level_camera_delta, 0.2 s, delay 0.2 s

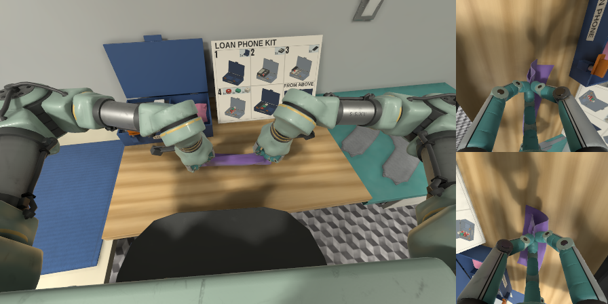R 115 457 340, -9 95 30, -38 25 -89, 0, tips 0 -4 147, 11 7 147, -4 4 147. L -85 456 311, 1 95 31, -61 -24 76, 0, tips 0 6 147, 7 -7 146, -3 -7 146. Base. Head -4 53. Camera 543, 0 80 60, 100 0 0

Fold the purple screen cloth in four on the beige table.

R503509485498500500553t500534472i460476460m539476457 L503509485498500500548t500466474i464523462m534525461 B500500500 E499500
